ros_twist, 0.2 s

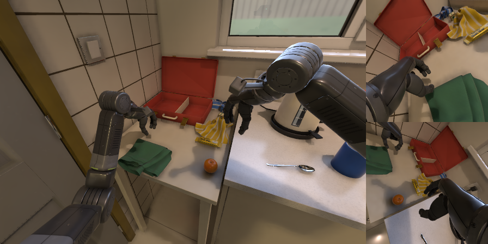R 541 -7 1051, 0 0 -100, 82 57 0, 46, tips 15 17 124, 24 77 125, 6 78 125, -10 40 66, -21 39 60. L 584 336 932, 6 0 -100, -99 10 -6, 32, tips 15 -24 124, 24 -70 125, 6 -70 126, -10 -40 66, -22 -39 60. Base. Head 17 29. Camera 135 28 1330, 78 26 -57, 30 -95 -3

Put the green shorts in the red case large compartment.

right_twist: {linear: {x: 0.000, y: 0.000, z: 0.000}, angular: {x: 0.00, y: 0.00, z: 0.00}}
right_gripper: {position: 0.046}
right_thumb: {thumb_x: 0.000, thumb_y: 0.000, thumb_z: 0.000}
right_index: {index_x: 0.000, index_y: 0.000, index_z: 0.000}
right_middle: {middle_x: 0.000, middle_y: 0.000, middle_z: 0.000}
right_ring: {ring_x: 0.000, ring_y: 0.000, ring_z: 0.000}
right_little: {little_x: 0.000, little_y: 0.000, little_z: 0.000}
left_twist: {linear: {x: 0.004, y: 0.000, z: 0.001}, angular: {x: 0.00, y: 0.00, z: 0.00}}
left_gripper: {position: 0.032}
left_thumb: {thumb_x: 0.000, thumb_y: 0.000, thumb_z: 0.000}
left_index: {index_x: 0.000, index_y: 0.000, index_z: 0.000}
left_middle: {middle_x: 0.000, middle_y: 0.000, middle_z: 0.000}
left_ring: {ring_x: 0.000, ring_y: 0.000, ring_z: 0.000}
left_little: {little_x: 0.000, little_y: 0.000, little_z: 0.000}
cmd_vel: {linear: {x: 0.000, y: 0.000}, angular: {z: 0.00}}
head: {pan: 0.00, tilt: 0.00}
